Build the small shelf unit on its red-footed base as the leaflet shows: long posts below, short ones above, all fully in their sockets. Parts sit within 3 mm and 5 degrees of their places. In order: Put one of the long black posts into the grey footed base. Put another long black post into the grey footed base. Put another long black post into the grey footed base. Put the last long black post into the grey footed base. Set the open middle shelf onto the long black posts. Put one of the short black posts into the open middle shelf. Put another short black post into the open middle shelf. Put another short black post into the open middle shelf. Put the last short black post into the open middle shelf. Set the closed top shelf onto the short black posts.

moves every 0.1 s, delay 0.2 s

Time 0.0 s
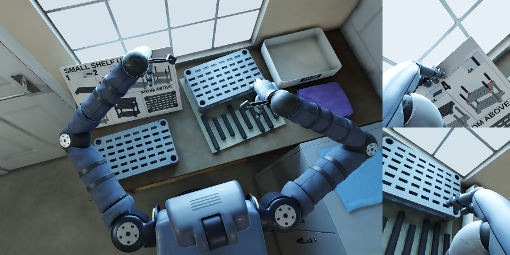C571 R559713350500600500488500599096t515488623i521606624m504606625r487607622l472604602e633697304 L463705379500600500512500401096t515512623i521394624m504394625r487393622l472396602e410694309

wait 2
Li501500500r500511501l500502501
Li502500500m501500500r500542494l502524507
Li502500500m502500500r502563467l506554496
Lr503551448l507561468
Lr502523457l505538455
Ll501510466
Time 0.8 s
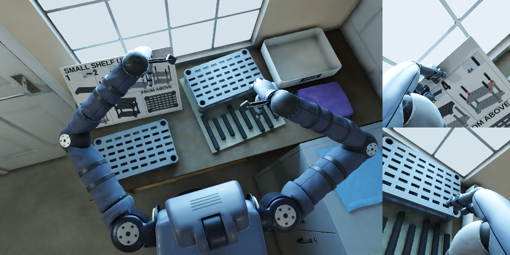C571 R559713350500600500488500599096t515488623i521606624m504606625r487607622l472604602e633697304 L463705379500600500512500401096t515512623i523395624m505394625r488438613l474424609e410694309

Ll500499484
Lr500500498
Lr500499496l501500496
Ri501500500r500489501l500498501 Lr500500498
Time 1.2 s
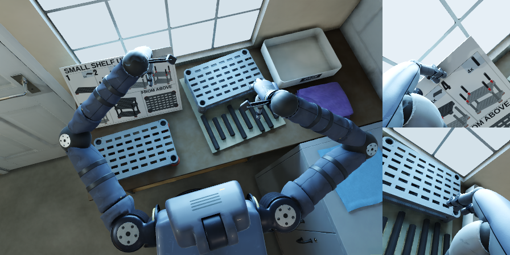C571 R559713350500600500488500599096t515488623i521606624m504606625r487607622l472604602e633697304 L463705379500600500512500401096t515512623i523394624m506394625r490461570l478461563e410694309

Ri502500500m501500500r500458494l502476507 Lr500500498
Ri502500500m502500500r502437467l506446496 Lr500500499
Rm502500500r503450448l507439468
Rr502477457l505462455
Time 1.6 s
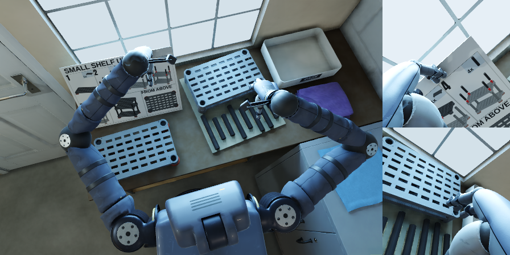C571 R559713350500600500488500599096t515488623i523605624m504606625r487577620l473589608e633697304 L463705379500600500512500401096t515512623i523394624m506394625r490461567l479461559e410694309

Rl501489465
Rl500500486
Rr500500498l500502495
R500497500r500500498l500501497 L500497500
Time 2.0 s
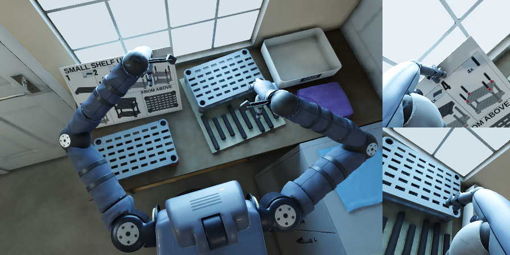C571 R559713350500600500488500599096t515488623i523606624m506606625r490539571l479538566e633697304 L463705379500600500512500401096t515512623i523394624m506394625r490460567l479461559e410694309

R500491500r500500498e500491500 L500491500e500491500
R500483500r500500498l501500499e500482500 L500483500e500483500
R500476499l501500499e500477500 L500476499e500477500
R500473499e499476501 L500472499e501475500
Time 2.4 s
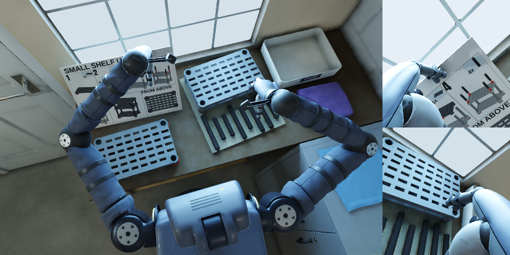C571 R559711350500600500488500599096t515488623i523606624m506606625r490539569l478539561e633696304 L463703379500600500512500401096t515512623i523394624m506394625r490460567l479461559e410693309

R500474500r500501499e499477501 L500474499e501476500
R500478500e500479500 L500479500e500479500
R500481500r500501499e500480500 L500481500e500480500
R499481500e500480500 L500481500e500480500
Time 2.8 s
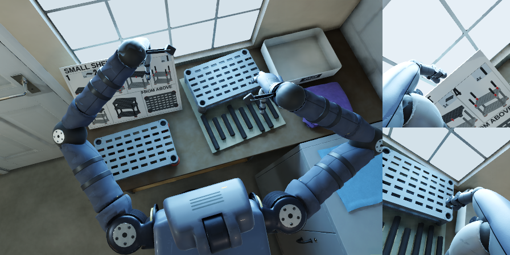C571 R559699350500600500488500599096t515488623i523606624m506606625r490540567l479539560e633683305 L463691379500600500512500401096t515512623i523394624m506394625r490460567l479461559e411680309

R500485499e501482499 L500485500e499483500
R500492499e502489499 L500492500e499490500
hold
hold
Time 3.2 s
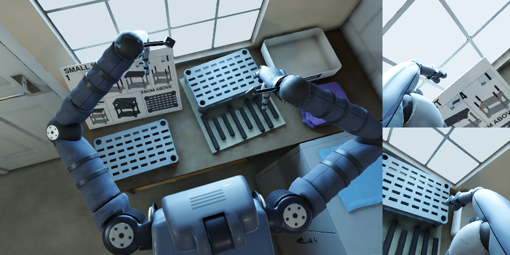C571 R559693350500600500488500599096t515488623i523606624m506606625r490540567l479539560e633677304 L463685379500600500512500401096t515512623i523394624m506394625r490460567l479461559e411674309

hold
hold
R497500498500496500500t500503501i500494501m500497500 L495500495500498500500t500497501i501506501m500503500
R493502496501491500500t500511501i500485501m500488500 L491502491500496499500t500489501i501515501m500512500
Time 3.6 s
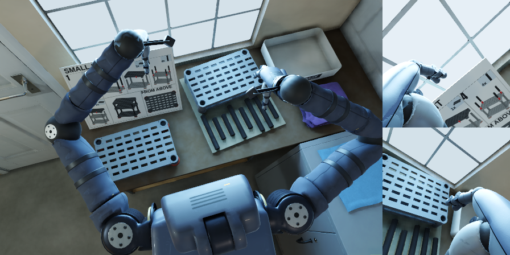C571 R559693350500600500488500599096t515488623i523606624m506606625r490540566l479539560e633676304 L463685379500600500512500401096t515512623i523394624m506394625r490460567l479461559e410674309

R490504495501486499500t500512501i501486501m500488500 L485504487500494499500t500488501m500512500
R487506494501483499500t500512500i501489500m500488500 L482505484499493499500t500488500i500504500m500511500
R486506493501481499500t500511500i500489500m500488500 L481505482499493498500t500496500i500502500
R487506493501481500500t500513500i500489500m500488500 L481505482499493498500t500498500i500503500m500501500
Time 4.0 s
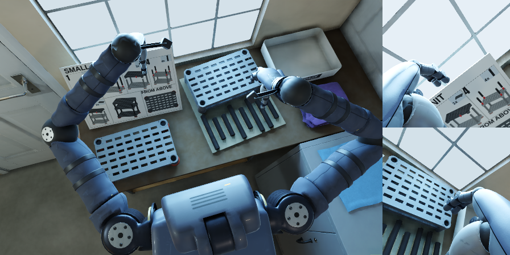C571 R557693349501600501477499597082t515497625i523592626m506596625r490540566l479539560e634677304 L459685376501600500517500401082t515503625i524408625m506404625r490460567l479461559e407675307

R487506493501481500500t500513500i500489500m500488500 L481505482500492498500t500499500i500502500m500501500
R487505494501481500500t500511500i500488500m500488500 L481505482500492499500
R486506493501481500500t500510500i500489500m500488500 L481506482499492499500
R486506494501481500500t500509500i500494500m500493500 L481506482499492499500e485501484
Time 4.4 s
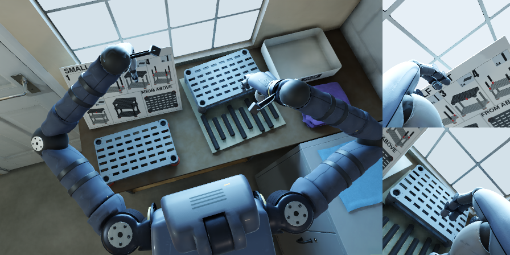C571 R551696346501600503451498587053t515512624i524579626m506582625r490540566l479539560e634680304 L451688368504600500528499404074t515498624i524410625m506408625r490460567l479461559e400677301

R486506494501481499500t500508500i500497500m500495500 L481505483499492498500e484497481
R487505493501481499500t500503500m500496500 L481504483499492498500e484494479
R487506493501481500500t500499500i500498500m500499500 L480506482499492498500e485497479
R487507493501481500500t500504499i500496499m500497499r500500499l500500499 L480505481499492499500
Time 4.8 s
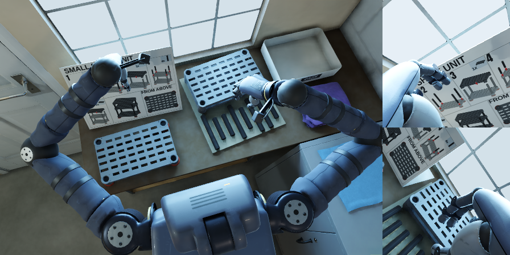C571 R544699343502600505426498567030t515524624i524569626m506570625r490540566l479539560e633682305 L442690360506600500540497408073t515497624i524410626m506409625r490460567l479461559e391677291

R486509493501481500500t500502500i500499500m500499500l500499500e496503505 L479506480499492499500
R487511494501481499500i500501500 L479506480499492498500
R487514494501482499500l500500501 L477507479499491498500
R487516493501482500500 L476507477499490498500
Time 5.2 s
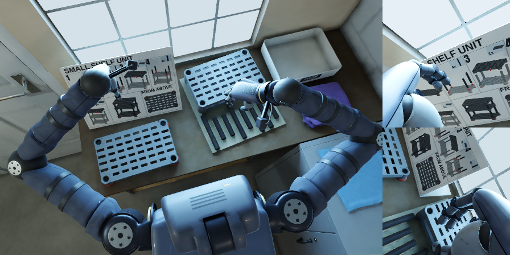C571 R539702341500600506412497547025t515526624i524566625m506567625r490540566l479539559e632684307 L435692353508600500550496413073t515497624i524410626m506409625r490460567l479461559e387678285

R487518493501481500500 L475507476499489498500
R488521494501481500500 L473507475499489498500
R488525494501481499500 L471508473499488498500
R488528494501481499500 L469509472499488498500
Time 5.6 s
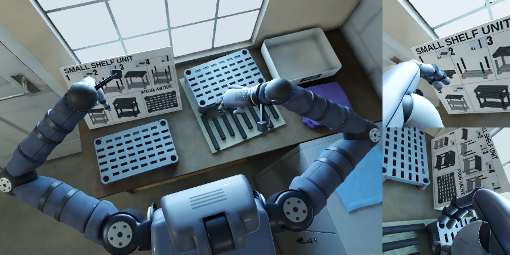C571 R534708338499600508402498521027t515526624i524568625m506568625r490540566l479539560e630688310 L425696343511599500562493421073t515497624i524410626m506409625r490460567l479461559e381681274

R488532494501481499500 L467510470499487498500
R489536495501481500500 L466510467499486497500
R490541495501482500500 L464510465499485497500
R491544495501483499500e492518505 L462511464499484497500
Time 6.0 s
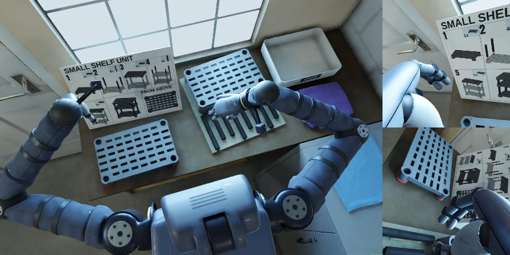C571 R529720336498600509400499493027t515526624i524568625m506568625r490540566l479539560e626694314 L412699331514599502574490434073t515497624i524410626m506409625r490460567l479461559e376684258

R492543496501485499500 L461511463499484497500
R494539497501489500500 L460511462499484497500
R496533498500493500500 L460511462499483497500
R499528499500497500500 L461511463499483497500
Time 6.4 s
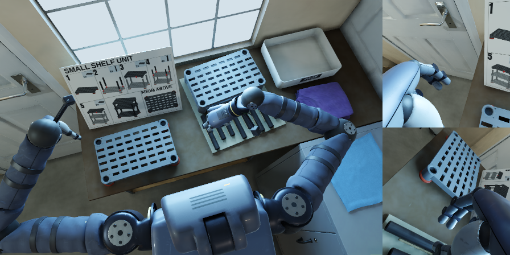C571 R525738334497599510405500468027t515526624i524568625m506568625r490540566l479539560e622703316 L396704316518598505587486453073t515497624i524410626m506409625r490460567l479461559e374686236

R500523500 L463511465499484497500
R501520500 L466510468499486497500
R501515500 L474508475499490498500e509503475
R500510500 L482505483499493499500
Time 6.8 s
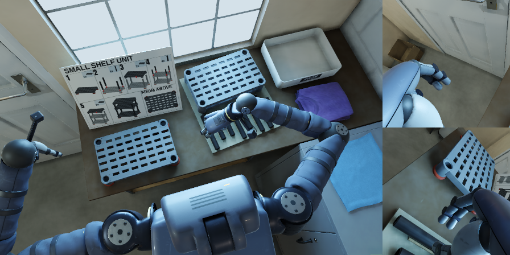C571 R523751333496599510408500462027t515526624i524568625m506568625r490540566l479539560e621709315 L380709300522597509595481475073t515497624i524410626m506409625r490460567l479461559e378686216

R500505500 L491502492499496500500
hold
hold
hold
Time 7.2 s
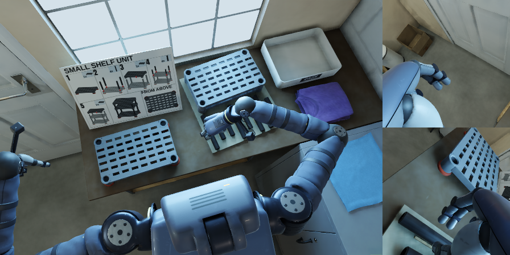C571 R523756333496599510407500462027t515526624i524568625m506568625r490540566l479539560e621711315 L372711292523597510597478486073t515497624i524410626m506409625r490460567l479461559e381687208

R500505500
R499511500
R499516499
R500517499
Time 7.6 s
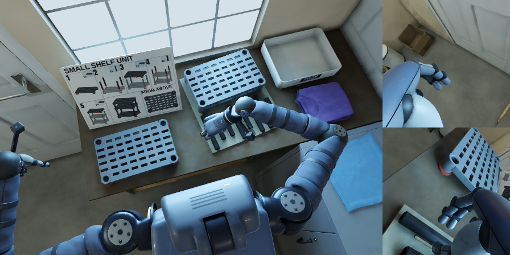C571 R524756333496599510407500462027t515526624i524568625m506568625r490540566l479539560e621711314 L372711293523597510597479487073t515497624i524410626m506409625r490460567l479461559e381687208

R500514500
R500509500
R500504500
hold
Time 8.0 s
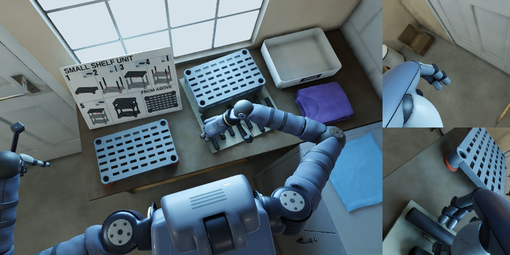C571 R523763333496599510407500462027t515526624i524568625m506568625r490540566l479539560e621714314 L372711293523597510597479487073t515497624i524410626m506409625r490460567l479461559e381687208

hold
R500500500t500506500i500495500m500495500
hold
Ri500494500m500495500
Rt500500499m500499500
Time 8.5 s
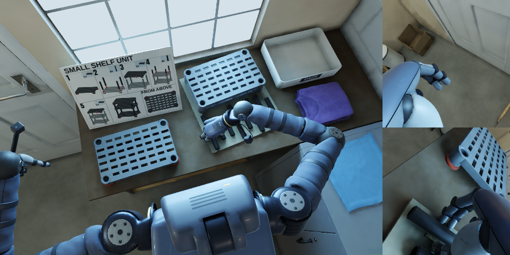C571 R523764333496599510407500462025t515527625i524567626m506567625r490540566l479539560e620714313 L372711293523597510597479487073t515497624i524410626m506409625r490460567l479461559e381687208

Rt500506498i499497499m500497499l500500499
Rt501512496i499495498m500495497r500500497l501500497
Rt501516496i499494498m500493497
Rr500500497l501501497
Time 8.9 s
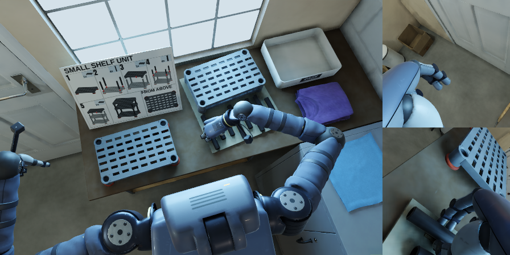C571 R523764333496599510407500462019t515530624i524563626m506563626r490540566l478539559e620714313 L372711293523597510597479487073t515497624i524410626m506409625r490460567l479461559e381687208

Ri499493498r500500497l501500497
hold
Rr500500497l500500498
hold
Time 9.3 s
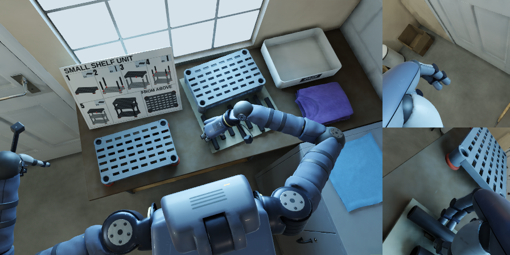C571 R523764333496599510407500462017t515531624i524563626m506563625r490540562l479540556e620714313 L372711293523597510597479487073t515497624i524410626m506409625r490460567l479461559e381687208

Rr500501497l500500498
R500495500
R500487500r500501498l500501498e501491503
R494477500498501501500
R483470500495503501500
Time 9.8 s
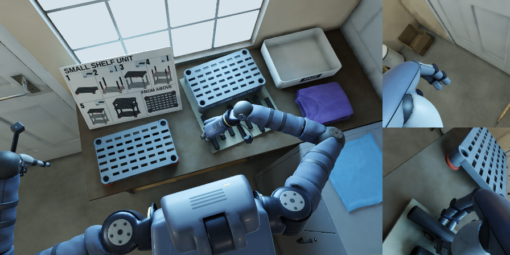C571 R523763333496599510407500462017t515531624i524563626m506563625r490541558l479540553e620714314 L372711293523597510597479487073t515497624i524410626m506409625r490460567l479461559e381687208

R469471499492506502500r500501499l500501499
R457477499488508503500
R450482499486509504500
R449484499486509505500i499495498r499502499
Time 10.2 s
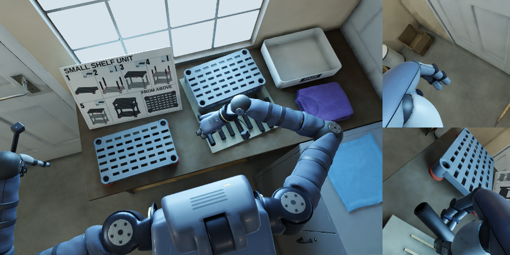C571 R516752333494600504406496467016t515532624i524562625m506563625r490541557l478541552e616711319 L372711292523597510597479487073t515497624i524410626m506409625r490460567l479461559e381687208

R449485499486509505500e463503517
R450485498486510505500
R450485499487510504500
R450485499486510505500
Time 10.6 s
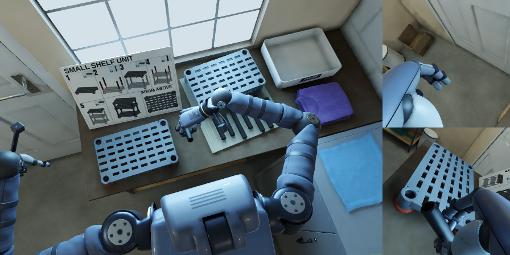C571 R495745331488598484403485481015t515532624i523561625m506563625r490543556l478541551e599713327 L372711293523597510597479487073t515497624i524410626m506409625r490460567l479461559e381687208

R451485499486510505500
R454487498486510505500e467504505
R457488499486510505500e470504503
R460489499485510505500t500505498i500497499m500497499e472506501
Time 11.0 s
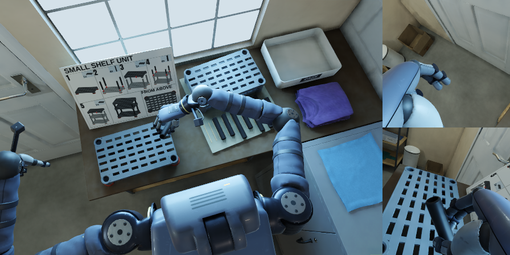C571 R473739330479592466403477499014t518532624i523563625m506561625r490543556l478542551e583715332 L372711293523597510597479487073t515497624i524410626m506409625r490460567l479461559e381687208

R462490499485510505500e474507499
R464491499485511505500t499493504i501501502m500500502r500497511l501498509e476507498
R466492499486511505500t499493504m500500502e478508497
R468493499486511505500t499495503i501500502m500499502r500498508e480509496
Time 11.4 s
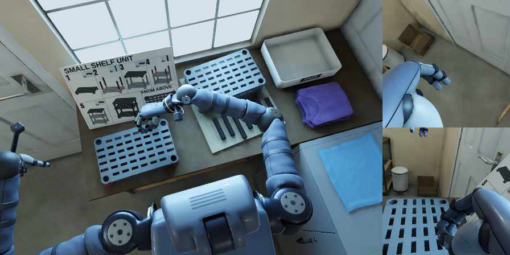C571 R453733329465579449406473521000t516545620i523556623m506555623r490543556l478541551e567717332 L372711293523597510597479487073t515497624i524410626m506409625r490460567l479461559e381687208

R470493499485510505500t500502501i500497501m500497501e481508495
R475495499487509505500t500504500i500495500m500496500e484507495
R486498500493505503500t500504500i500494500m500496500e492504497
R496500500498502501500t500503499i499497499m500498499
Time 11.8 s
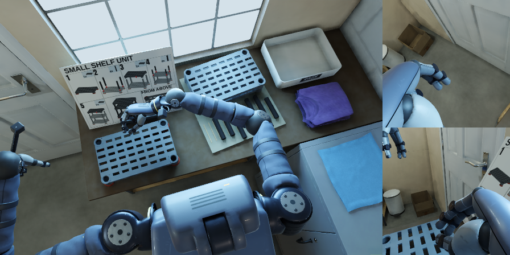C571 R440730328454566441412473539002t515539624i524557626m506555625r490540566l479539560e561720331 L372711293523597510597479487073t515497624i524410626m506409625r490460567l479461559e381687208

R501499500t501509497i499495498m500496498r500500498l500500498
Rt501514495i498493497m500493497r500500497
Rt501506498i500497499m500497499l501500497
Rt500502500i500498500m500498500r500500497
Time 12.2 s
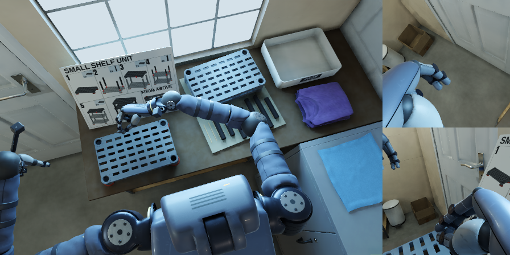C571 R437729328449561439415474545000t515543624i524552625m506552625r490540565l479540559e559721330 L372711293523597510597479487073t515497624i524410626m506409625r490460567l479461559e381687208

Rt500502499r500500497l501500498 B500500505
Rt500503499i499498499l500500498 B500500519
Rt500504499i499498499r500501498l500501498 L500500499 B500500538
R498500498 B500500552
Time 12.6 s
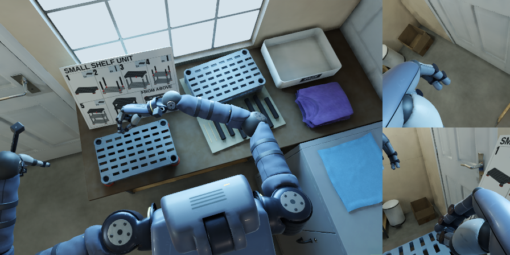C571 R436729328449561439414473544000t515543624i524552626m507551625r490540562l479540556e558721330 L371711292523597510597479487073t515497624i524410626m506409625r490460567l479461559e381687208

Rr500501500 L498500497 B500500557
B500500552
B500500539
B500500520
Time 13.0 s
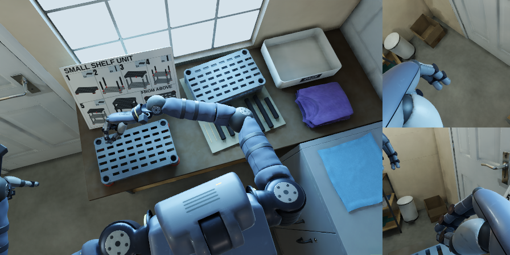C571 R422729314460561432409474531000t515543624i524552625m507551626r490541560l479541554e540721336 L363711269521597513598479502073t515497624i524410626m506409625r490460567l479461559e387687185

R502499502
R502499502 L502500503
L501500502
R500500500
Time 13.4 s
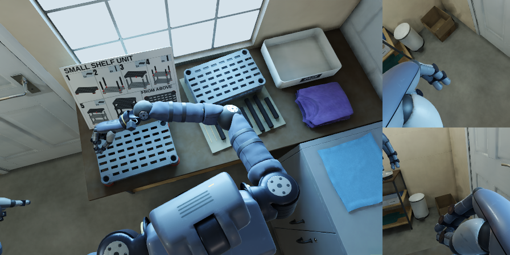C571 R418729309463561430407474525000t515543624i524552625m507551626r490541560l479541554e536721337 L362711260520597515597479507073t515497624i524410626m506409625r490460567l479461559e389687180

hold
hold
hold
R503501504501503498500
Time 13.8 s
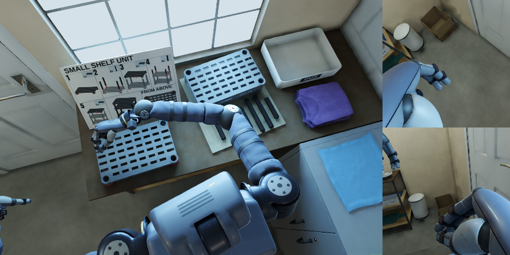C571 R418729310463561430407473526000t515543624i524552625m507551626r490541560l479541554e537721337 L362711261520597515597479507073t515497624i524410626m506409625r490460567l479461559e389687181

R505502508503507495500
R508503512505511492500
R509503513505514490500
R510503515505515489500
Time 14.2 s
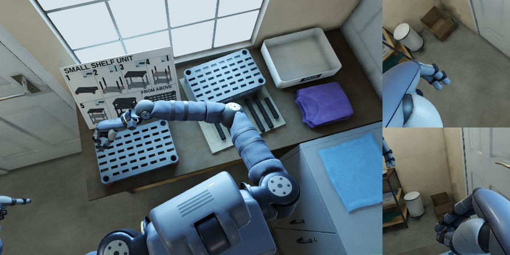C571 R419730311462563433408476530000t515543624i524552625m507551626r490541560l479541554e539718339 L362711261520597515597479507073t515497624i524410626m506409625r490460567l479461559e389687181

R509504515506515489500
R509504515506515489500
R509504516506515489500
R509504516506515489500
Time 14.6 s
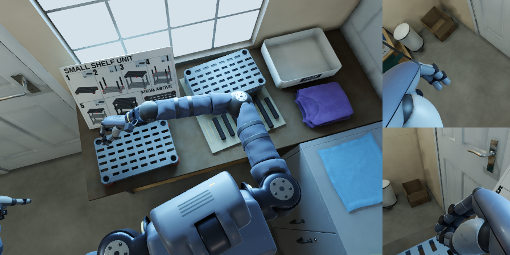C571 R423732318460574446413487547000t515543624i524552625m507551626r490541560l479541554e543705344 L362711261520597515597479507073t515497624i524410626m506409625r490460567l479461559e389687181

R509504515506515489500
R508504515506515488500
R508504515506515488500
R508504515506515489500
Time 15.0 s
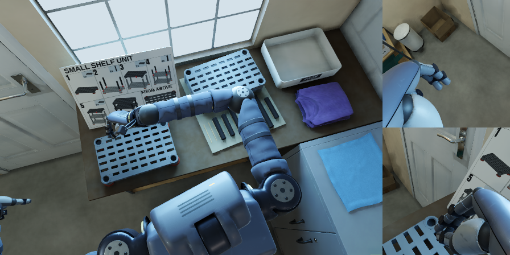C571 R427734325462584462424495565000t515543624i524552625m507551626r490541560l479541554e543699345 L362711261520597515597479507073t515497624i524410626m506409625r490460567l479461559e389687181

R508504515506515489500e489484498
R509505515506515489500e487484497
R509504515506515489500e485483496
R508505515506515488500e483487494
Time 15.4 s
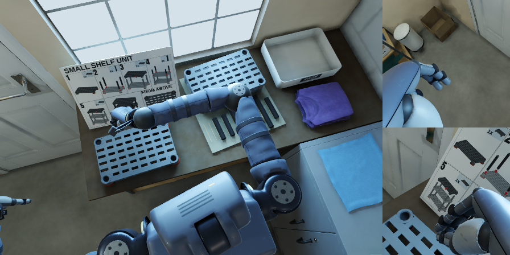C571 R430736332470593477440500580000t515543624i524552625m507551626r490541560l479541554e539693345 L362711261520597515597479507073t515497624i524410626m506409625r490460567l479461559e389687181

R507506516506515488500e481491493
R506513516505514490500e482497493
R505520515505511491500e484509493
R502527512503507494500e491523495
